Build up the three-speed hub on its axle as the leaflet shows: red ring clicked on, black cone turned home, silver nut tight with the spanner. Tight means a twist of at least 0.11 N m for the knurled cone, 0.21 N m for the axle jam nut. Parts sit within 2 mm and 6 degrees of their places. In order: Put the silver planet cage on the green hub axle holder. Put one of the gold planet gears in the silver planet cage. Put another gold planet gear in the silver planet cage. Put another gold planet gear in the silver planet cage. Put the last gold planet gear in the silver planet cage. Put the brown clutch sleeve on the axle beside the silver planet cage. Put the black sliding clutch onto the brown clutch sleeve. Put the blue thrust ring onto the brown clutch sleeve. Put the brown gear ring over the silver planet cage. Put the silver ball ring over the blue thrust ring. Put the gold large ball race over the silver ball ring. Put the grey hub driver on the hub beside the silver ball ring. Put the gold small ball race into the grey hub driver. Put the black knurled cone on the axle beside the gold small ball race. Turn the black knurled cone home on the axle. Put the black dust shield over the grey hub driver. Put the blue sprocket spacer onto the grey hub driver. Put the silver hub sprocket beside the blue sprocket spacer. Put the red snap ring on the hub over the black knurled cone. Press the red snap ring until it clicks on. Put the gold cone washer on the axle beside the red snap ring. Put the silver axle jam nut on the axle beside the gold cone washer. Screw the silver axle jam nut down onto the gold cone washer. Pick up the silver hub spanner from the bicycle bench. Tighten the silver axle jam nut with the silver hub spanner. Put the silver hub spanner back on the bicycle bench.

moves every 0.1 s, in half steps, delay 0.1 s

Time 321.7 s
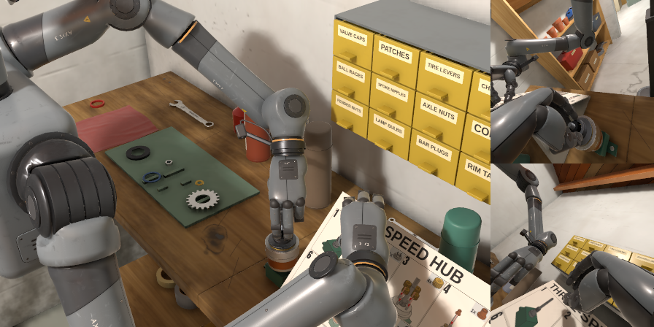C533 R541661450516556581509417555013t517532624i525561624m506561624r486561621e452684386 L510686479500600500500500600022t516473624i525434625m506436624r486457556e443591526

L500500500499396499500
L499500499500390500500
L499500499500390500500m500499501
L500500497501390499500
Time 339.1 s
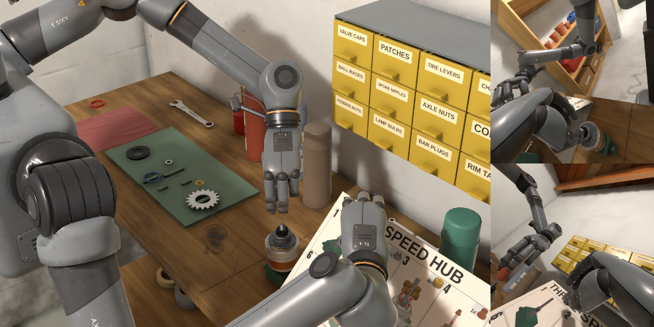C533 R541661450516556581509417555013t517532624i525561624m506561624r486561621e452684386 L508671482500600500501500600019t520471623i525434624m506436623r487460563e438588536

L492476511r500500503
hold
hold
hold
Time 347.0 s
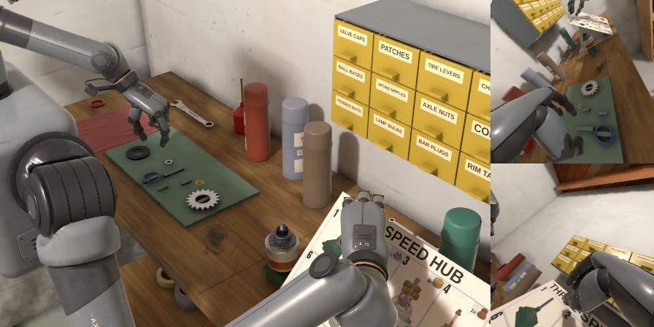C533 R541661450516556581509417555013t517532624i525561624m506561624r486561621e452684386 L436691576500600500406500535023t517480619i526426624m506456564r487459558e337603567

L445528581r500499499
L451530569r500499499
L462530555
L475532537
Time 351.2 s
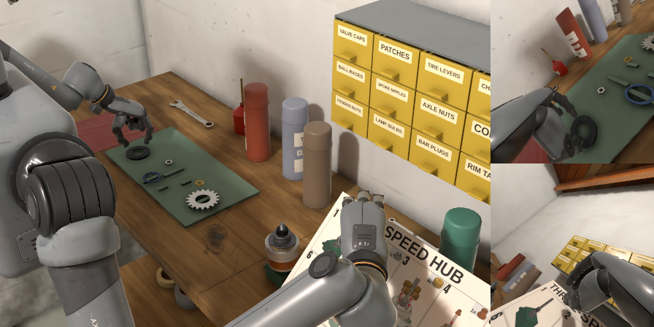C533 R541661450516556581509417555013t517532624i525561624m506561624r486561621e452684386 L420706599499600499411499454021t517479619i526427624m506455563r486457556e333602564

hold
hold
L500514500
L500528503
L500530503
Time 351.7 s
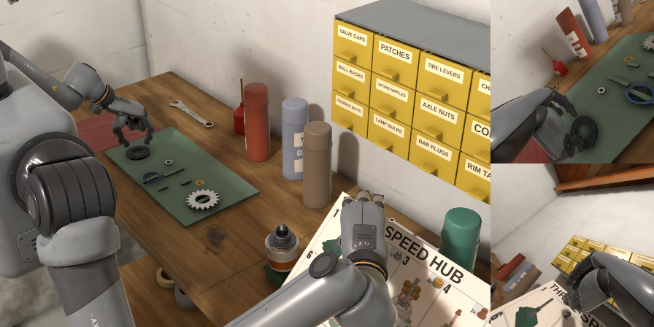C533 R541661450516556581509417555013t517532624i525561624m506561624r486561621e452684386 L420708599499600499411499454021t517479619i526427624m506455563r486457556e333604564

L499526501
L500518500
L496520499
hold
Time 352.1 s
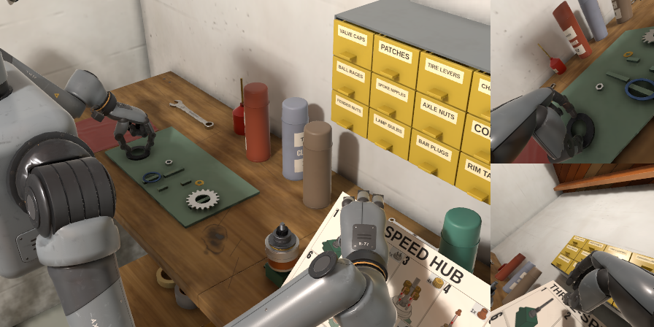C533 R540661450516556581509417555013t517532624i525561624m506561624r486561621e452684386 L420712600500600499411500454020t517479619i526429623m506455563r486457556e332609565

hold
L493520499
hold
hold
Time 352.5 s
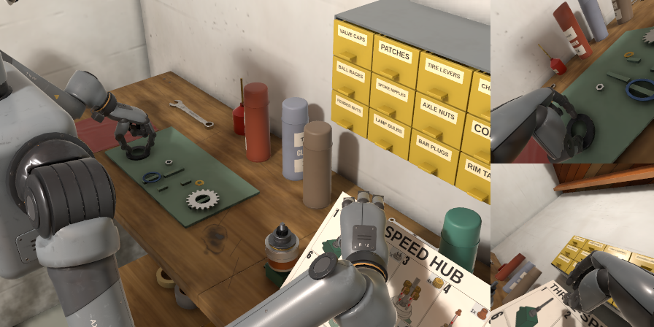C533 R540661450516556581509417555013t517532624i525561624m506561624r486561621e452684386 L421712600501600500411501455020t517479619i526431623m506455563r486457556e332610565

L493500499
L494482497499500504500
L499476499500508503500
L501480496501516501500
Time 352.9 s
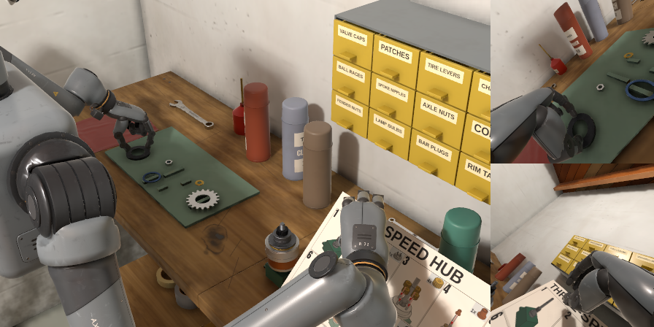C533 R541662451516556581509417556013t517532624i525561624m506561624r486561621e452685386 L420710600500600499411499455021t517479619i526427624m506455563r486457556e332607565

L501490496501522501500
L499496499500526500500
L497498503500528500500
L500500503501528501500
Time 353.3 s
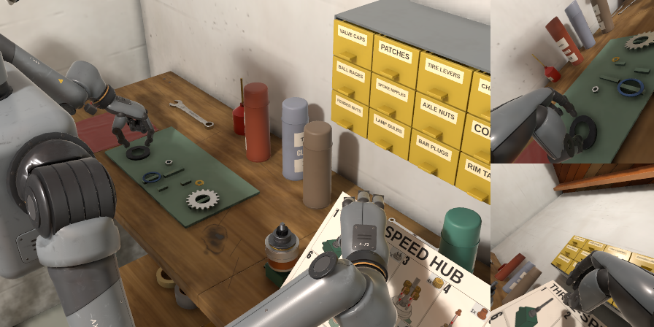C533 R541661450516556581509417555013t517532624i525561624m506561624r486561621e452684386 L420708599500600500404499471021t517479619i526427624m506455563r486457556e334603565

L500500500501528501500
L499500499500530503500
L500498497499534501500
L501498499499538501500
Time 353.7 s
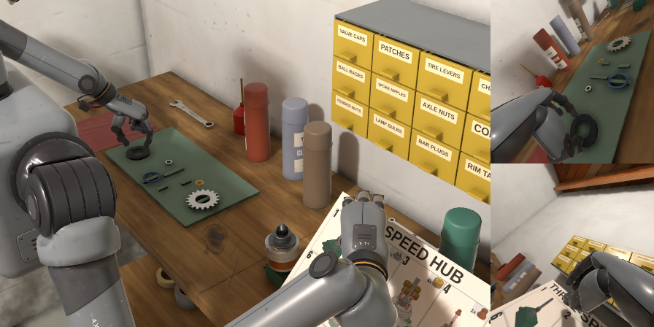C533 R541661450516556581509417555013t517532624i525561624m506561624r486561621e452684386 L420708600499600500400499493021t517479619i526427624m506455563r486457556e336603566

L501498499500540500500
L501498499500540500500
L501498499500538500500
L501498499500538500500
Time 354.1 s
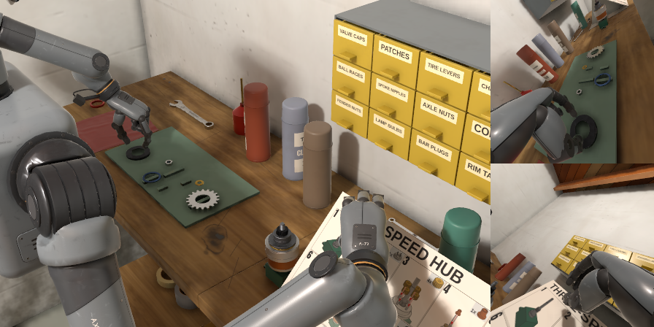C533 R541661450516556581509417556013t517532624i525561624m506561624r486561621e452684386 L420707599499600500403499523021t517479619i526427624m506455563r486457556e337607568

L500500500499538501500
L500500500499538501500
L500500500500538500500
L500498500501538501500
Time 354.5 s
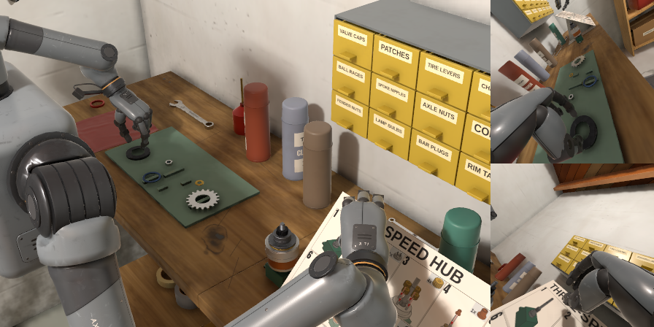C533 R541661450516556581509417556013t517532624i525561624m506561624r486561621e452684386 L420707599500600500413500550021t517479619i526427624m506455563r486457556e339613570

L500498500501538501500
L501500499500538500500
L501500499499536501500
L501498499500536503500
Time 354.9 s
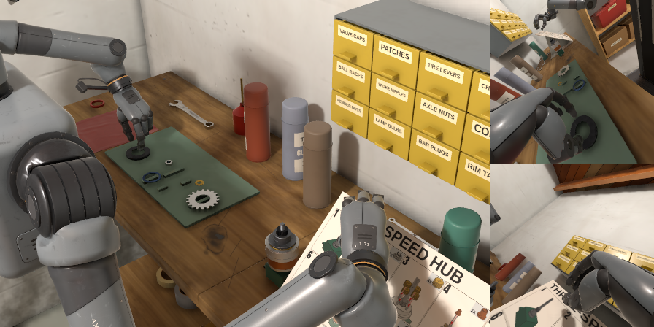C533 R541661450516556581509417556013t517532624i525561624m506561624r486561621e452684386 L420707599500600500432500573021t517479619i526427624m506455563r486457556e343618572

L500500500501538501500
L501500499500538500500
L501498499500538500500
L500498500501528501500
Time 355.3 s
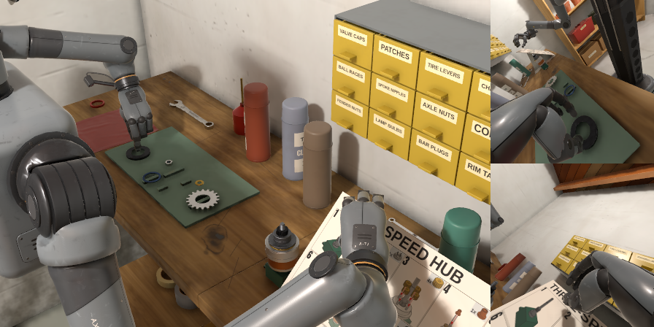C533 R541661450516556581509417556013t517532624i525561624m506561624r486561621e452684386 L421706599500600501455499589021t517479619i526427624m506455563r486457556e348624574

hold
L500500500
hold
hold
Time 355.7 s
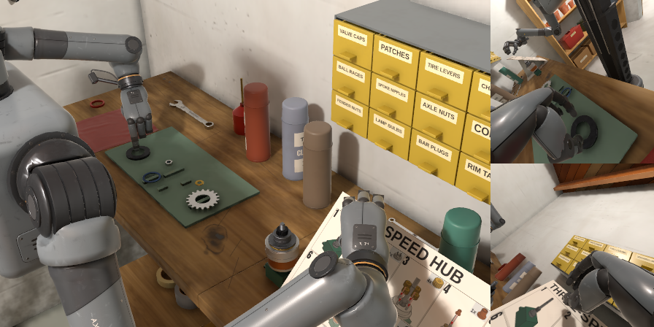C533 R541661450516556581509417556013t517532624i525561624m506561624r486561621e452684386 L421706599499600501463499593021t517479619i526427624m506455563r486457556e350625575

hold
L501514499e504502501
L501528499e513512504
L500530500e511518503
L499524501500500500500e507512501
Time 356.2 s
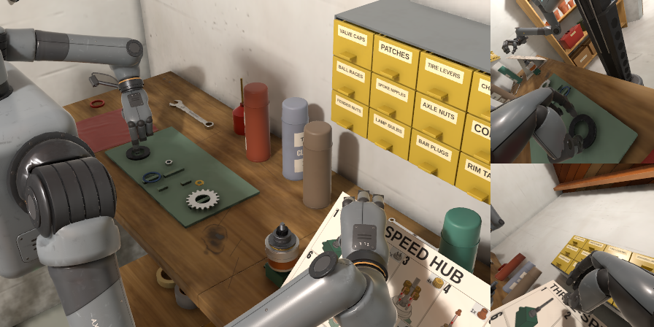C533 R541661450516556581509417555013t517532624i525561624m506561624r486561621e452684386 L421709598499600501463499593021t517479619i526427624m506455563r486457556e351627575

L500520500
L499520501
L497520503
L499520504
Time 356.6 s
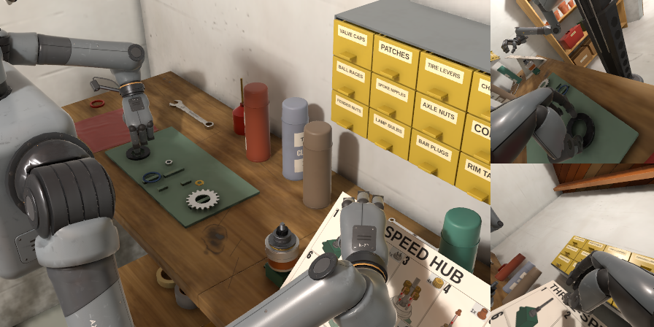C533 R540661449516556581509417555013t517532624i525561624m506561624r486561621e452684386 L421711598500600500463500593020t517479619i526429623m506455563r486457556e352628575

hold
hold
hold
L497500506
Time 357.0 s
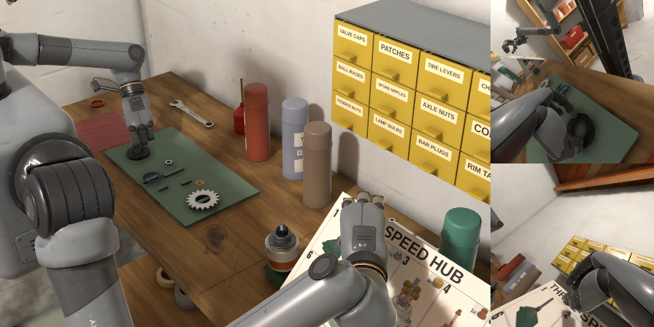C533 R540661450516556581509417555013t517532624i525561624m506561624r486561621e452684386 L421712598500600500463500593020t517479619i526430623m506455563r486457556e352628575

L497484506
L499478501503506500500
L499480496501514499500
L499486496500522500500
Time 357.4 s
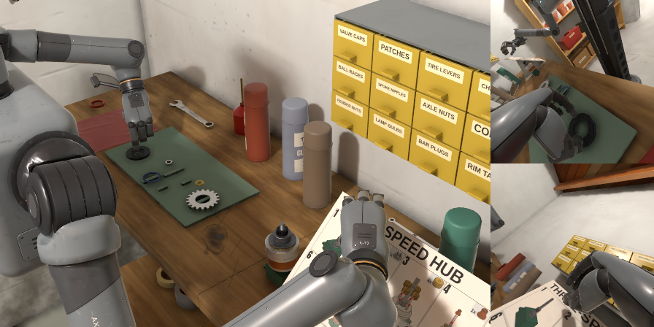C533 R541661451516556581509417556013t517532624i525561624m506561624r486561621e452684386 L421709599499600501466499594021t517479619i526427624m506455563r486457556e351627575

L500492500500530500500
L501498501500536500500
L500500500501536501500
L500498500501536501500
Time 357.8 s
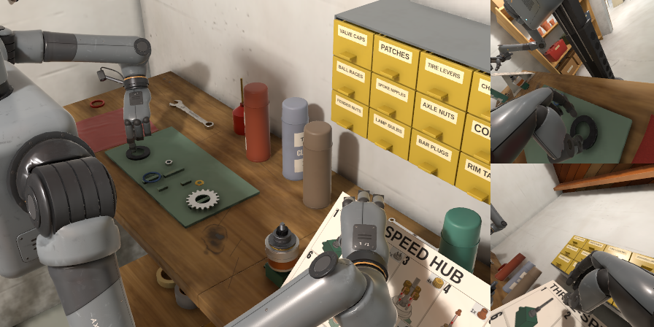C533 R541661450516556581509417556013t517532624i525561624m506561624r486561621e452684386 L421707598500600501490499599021t517479619i526427624m506455563r486457556e354628576

L499498499500534500500
L500498497500534500500
L500498497500536503500
L500498500500536503500
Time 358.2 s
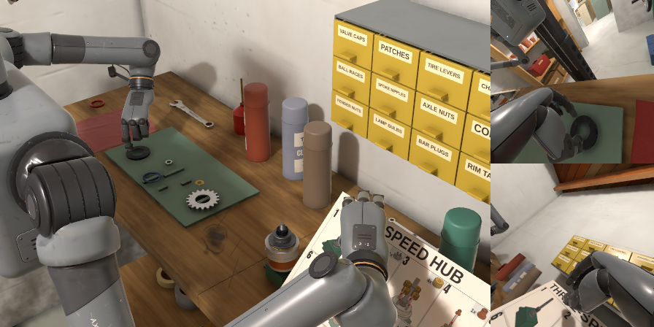C533 R541661450516556581509417556013t517532624i525561624m506561624r486561621e452684386 L420707598500600501516499599021t517479619i526427624m506455563r486457556e358630576

L500498500500534500500
L499500499500520500500
hold
hold
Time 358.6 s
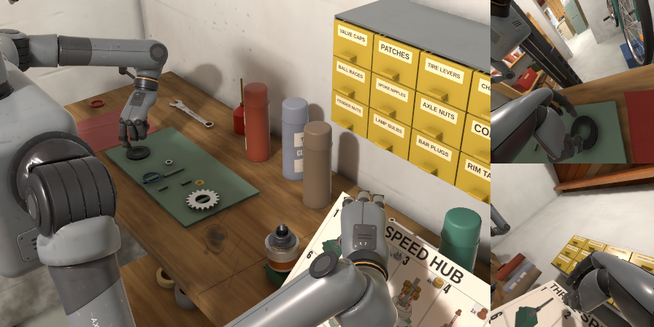C533 R541662450516556581509417556013t517532624i525561624m506561624r486561621e452684386 L420707598500600500535500594021t517479619i526427624m506455563r486457556e362631577

hold
hold
L503514500e507500501
L503528500
L500530500
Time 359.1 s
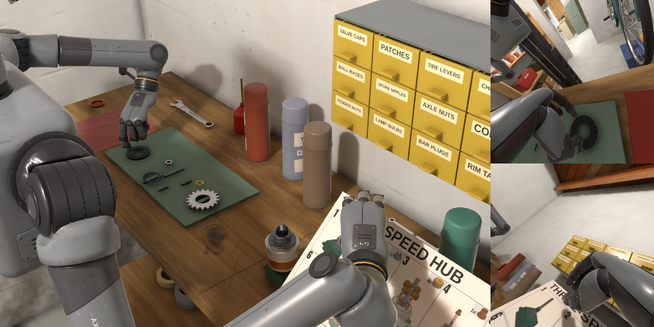C533 R541661450516556581509417556013t517532624i525561624m506561624r486561621e452684386 L421708598500600501535499594021t517479619i526427624m506455563r486457556e362631577

L500524500
L500518500
L500522500
hold
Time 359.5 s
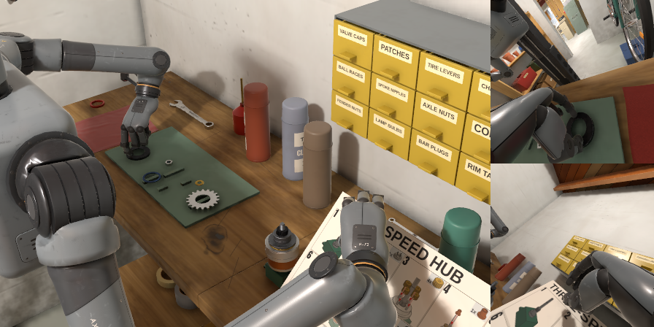C533 R540661450516556581509417555013t517532624i525561624m506561624r486561621e452684386 L421711598500600500535500594021t517479619i526428623m506455563r486457556e364633577

hold
hold
hold
hold
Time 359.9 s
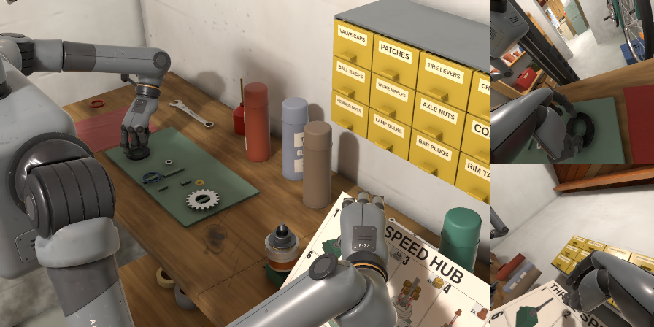C533 R540661450516556581509417555013t517532624i525561624m506561624r486561621e452684386 L421712598499600500535500594021t517479619i526428623m506455563r486457556e364634577

L500512503
L500502503
L500496503
L500492500
L499492499
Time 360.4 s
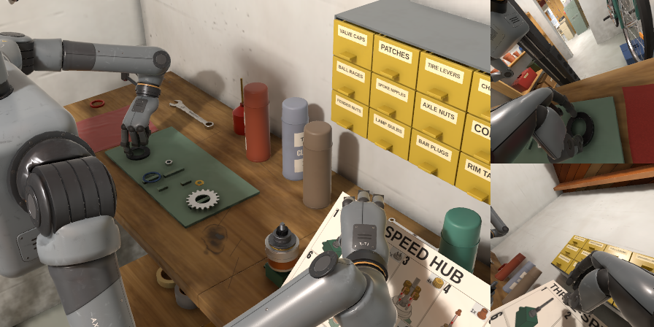C533 R541662450516556581509417556013t517532624i525561624m506561624r486561621e452684386 L421711598499600500535500594022t517479619i526427624m506455563r486457556e364633577

hold
hold
hold
hold
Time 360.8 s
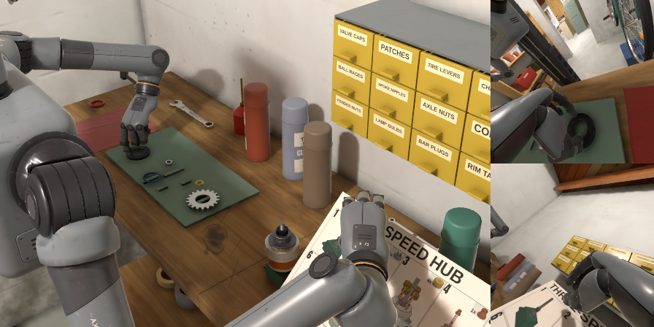C533 R541661450516556581509417555013t517532624i525561624m506561624r486561621e452684386 L421710598500600501535499594022t517479619i526427624m506455563r486457556e363633577

hold
Lt500501501
Lt500505502i501496500m500501503r500501502
Lt500512503i501488501m500502507r500501505
Lt500518503i502483501m500501507r500502509
Li502486501m500500506r500501508
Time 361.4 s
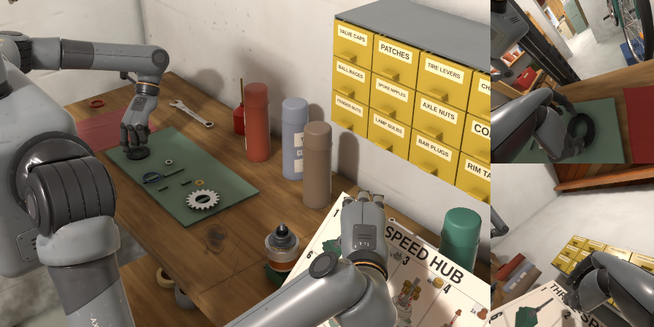C533 R541661450516556581509417556013t517532624i525561624m506561624r486561621e452684386 L421710598500600501535499594028t517484621i526423624m506456566r487458558e363633577

Lt500509501m500499506
Lr500500503
hold
hold
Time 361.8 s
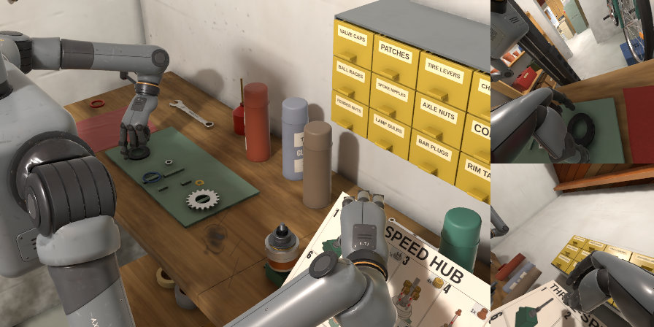C533 R541661450516556581509417556013t517532624i525561624m506561624r486561621e452684386 L421710598500600501535499594049t517498623i528409625m506456574r487459566e363633577

hold
Lt500496497i500504496
Lt500490489i499510488
Lt500487485i499512484
Lt500491492i500505495
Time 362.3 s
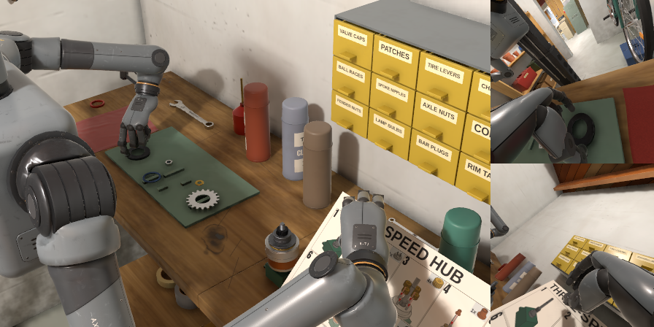C533 R541661450516556581509417556013t517532624i525561624m506561624r486561621e452684386 L421710598500600501535499594038t517491618i527418618m506456575r487459567e363633577

Lt500496499i500503500m500500498r500500498
Lt500499497i500502497m500501500r500501500
Lt500500499i500502497r500500499
Lt501496499i500504498m500500498r500500498
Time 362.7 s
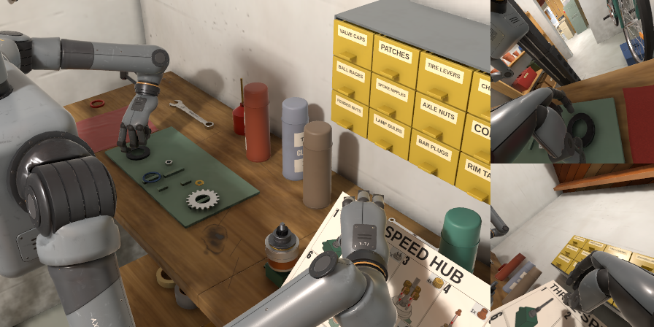C533 R541661450516556581509417556013t517532624i525561624m506561624r486561621e452684386 L421710598500600501535499594028t517485611i527423612m506456574r487460566e363633577

Lt500500498i500500498m500499500r500500501
Lt500499499i500501499r500500501
Lt499503498i500498498m500500502
Lt500501498
Lt500506504i501493505
Lt500509511i501490512
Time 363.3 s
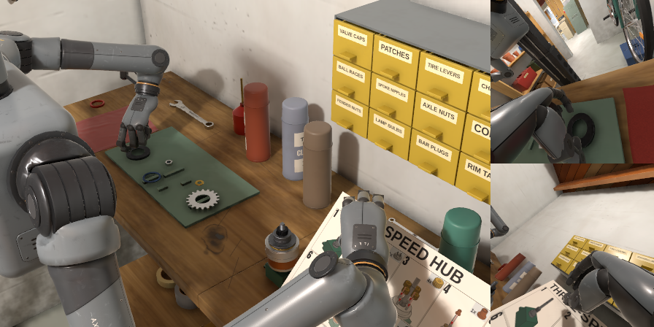C533 R541661450516556581509417556013t517532624i525561624m506561624r486561621e452684386 L421710598500600501535499594029t517485608i527423609m506456575r487460567e363633577

hold
Lt500505506
hold
Lt500501501
hold
